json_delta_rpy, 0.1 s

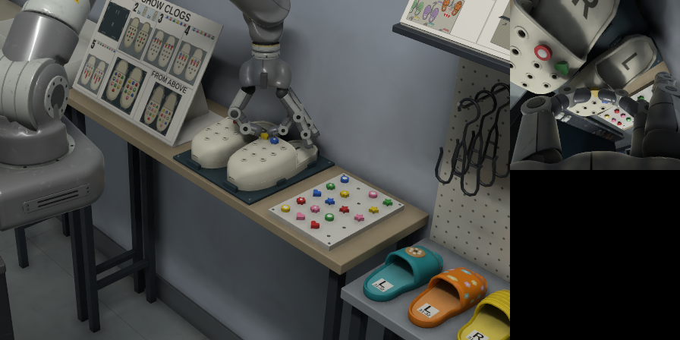R 617 99 71, -7 -16 -98, 78 -62 4, 10, tips 0 -19 157, 30 108 170, 0 15 159, -30 95 176. Camera -350 -1234 941, 50 71 -50, 83 -56 4

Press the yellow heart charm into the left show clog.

{"arm": {"position": {"x": -0.1, "y": 0.0, "z": 3.1}, "grip": 0.08}}
